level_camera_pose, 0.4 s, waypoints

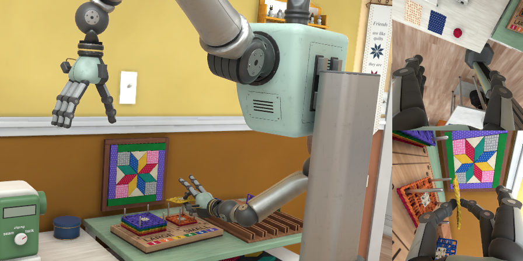R 3 519 1748, -64 11 76, -7 -99 9, 1, tips 0 -9 145, 23 79 145, 0 9 146, -23 88 141. L -247 151 1129, 0 100 0, 63 0 78, 126, tips 0 76 145, 23 -74 147, 0 -74 147, -23 -74 147. Base. Camera 635, 1 14 99, 100 -8 0
R501630687436511576493401509001t500500500i500500500m500500500r500500500 L438538532500600500563500578126t500500500i500500500m500500500r500500500 B500500500

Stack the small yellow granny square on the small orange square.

R501633687436502576498400501000t500511495m500481491r500501499
